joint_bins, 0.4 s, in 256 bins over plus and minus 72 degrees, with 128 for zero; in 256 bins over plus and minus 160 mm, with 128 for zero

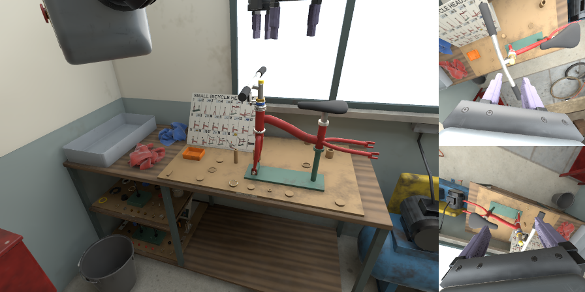R joints 135 34 -123 113 -71 32 93, 448 -193 628, 0 0 -100, -94 35 0, 94. L joints 123 3 -117 84 -69 36 -1, 507 1 607, 0 0 -100, 17 -98 0, 41. Torso joints 645. Base. Camera -79 -694 698, 42 75 -50, 85 -52 -6

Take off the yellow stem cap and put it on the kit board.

128 128 128 128 128 128 128 255 128 128 128 128 128 128 128 112 100 128 128 128
